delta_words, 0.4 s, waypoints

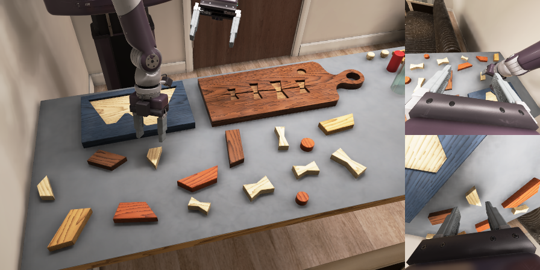R -152 745 661, -3 94 -33, 95 -8 -31, 59. L 21 519 799, -20 48 -86, -98 -9 17, 94. Base. Camera 828, -1 75 66, 100 1 0

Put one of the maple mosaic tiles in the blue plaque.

R right 2 down 25 near 16 tipnear 5 ccw 8 tipleft 6 L right 0 tipaway 0
